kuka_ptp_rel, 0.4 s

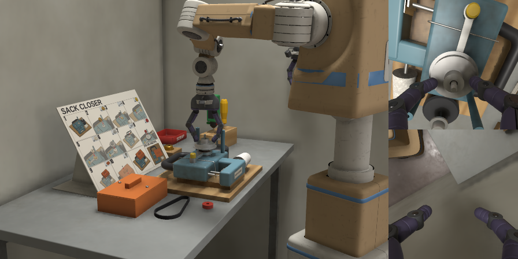R joints 113 35 -124 69 -75 22 129, 484 -397 250, 5 -2 -100, 99 -14 5, 58, tips 0 -38 146, 0 37 147. L joints 94 12 -115 77 -67 9 18, 438 167 126, 0 0 -100, 75 66 0, 42, tips 0 30 146, 0 -29 146. Torso joints 599. Base. Camera -679 1217 512, 72 -65 -23, -67 -74 0

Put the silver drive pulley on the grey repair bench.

R: GRIP(58.3)
L: PTP_REL {A1 0.01, A2 -0.07, A3 0.04, A4 -0.18, A5 -0.17, A6 0.11, A7 0.28}
L: GRIP(31.7)
L: SET_thumb({thumb_x 0.0, thumb_y -6.6, thumb_z -0.1})
L: SET_index({index_x 0.0, index_y 5.8, index_z -0.1})
